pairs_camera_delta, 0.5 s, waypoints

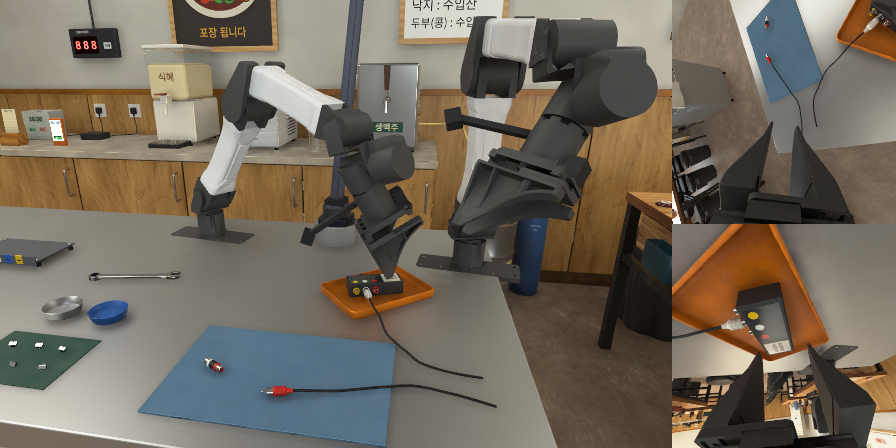R 84 74 799, 50 79 35, -14 -33 93, 58. L 160 -4 550, -52 85 0, 59 36 73, 28. Camera 378, -1 -95 -32

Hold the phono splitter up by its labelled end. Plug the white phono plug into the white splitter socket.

R: position x=-20 y=-59 z=-2 rotation rx=-1.0 ry=+0.1 rz=-1.1 grip=-1 | L: position x=+0 y=+0 z=+0 rotation rx=+0.0 ry=+0.1 rz=+0.0
